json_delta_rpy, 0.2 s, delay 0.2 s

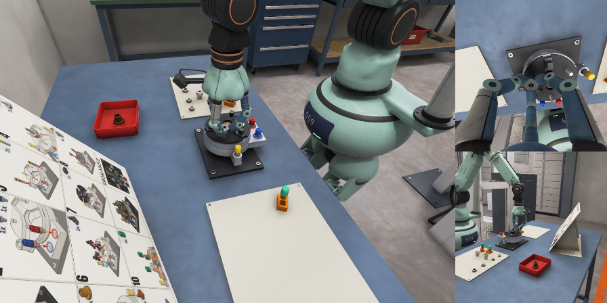R 423 104 108, 0 0 -100, -66 -75 0, 18, tips 0 -17 146, 15 8 146, -15 9 146. Base. Camera 565 538 453, -25 -69 -68, -95 30 4

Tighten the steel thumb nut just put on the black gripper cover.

{"arm": {"position": {"x": 0.1, "y": 0.2, "z": 0.5}, "rotation": {"roll": 0.0, "pitch": 0.0, "yaw": 3.0}, "grip": 0.18, "thumb": {"thumb_x": 0.0, "thumb_y": -5.6, "thumb_z": 0.2}, "index": {"index_x": 4.6, "index_y": 2.5, "index_z": 0.3}, "middle": {"middle_x": -4.6, "middle_y": 2.4, "middle_z": 0.3}}}
